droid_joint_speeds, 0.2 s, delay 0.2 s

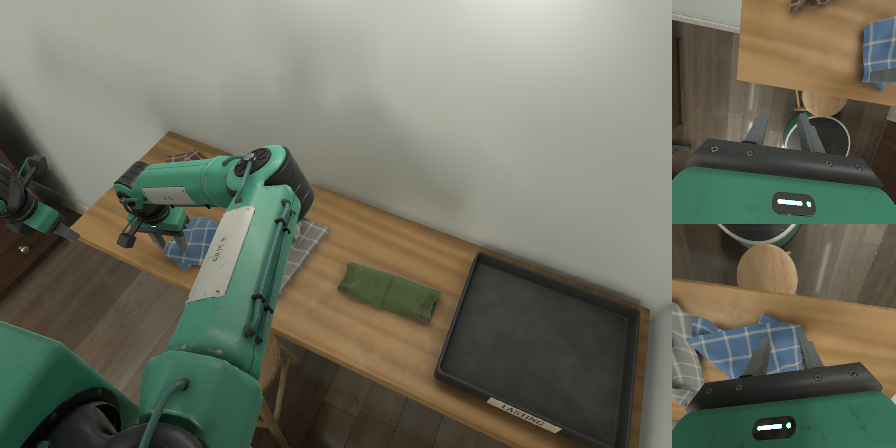R joints 82 -8 -118 72 -90 62 72, 529 145 51, 1 -1 -100, -17 98 -1, 42. L joints 91 72 -124 125 56 -54 57, 455 348 112, 25 -5 -97, -14 -99 1, 42. Torso joints 797. Base. Camera 85 -393 927, 57 18 -80, 31 -95 0

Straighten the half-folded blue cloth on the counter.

[-0.10, -0.04, -0.04, -0.12, -0.04, -0.05, -0.04, 0.62, -0.01, 0.01, 0.00, 0.01, -0.06, 0.02, 0.03, 0.62, 0.000, 0.000, 0.000, 0.00]
